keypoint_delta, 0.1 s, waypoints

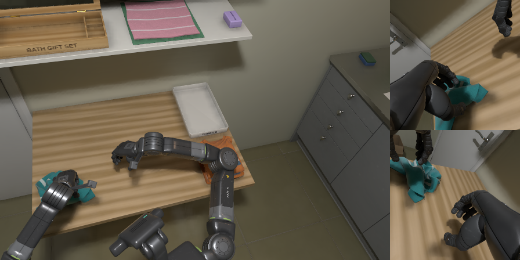R -190 1081 684, -12 99 -4, -90 -9 42, 42, tips 15 19 124, 21 75 125, 4 75 125, -12 76 122, -27 77 109. L -350 1083 571, 5 99 11, 33 9 -94, 41, tips 15 -19 124, 21 -75 125, 4 -75 125, -13 -76 122, -28 -77 109. Base. Camera 1244, 7 77 63, 100 -9 0

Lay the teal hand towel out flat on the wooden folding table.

R501500500495499501503500497t500500500i500499500m500501500r500500500l500500500 L500500499503500497499499505t500500500i500501500m500501500r500500500l500501500 B517561525
